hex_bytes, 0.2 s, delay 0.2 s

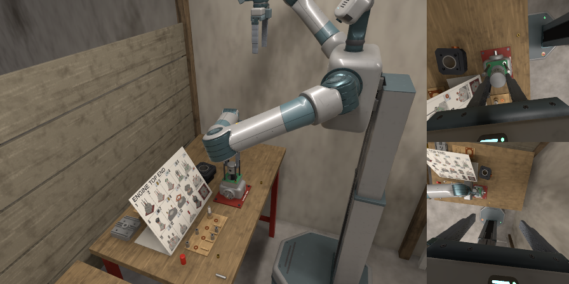R 195 272 1300, 0 100 0, 42 0 91, 128. L 42 783 1118, 0 100 0, 91 0 -41, 46. Base. Camera 977, -3 50 86, 100 6 0

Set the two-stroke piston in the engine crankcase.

8008008008008008000008027FC823800800800B72800800800
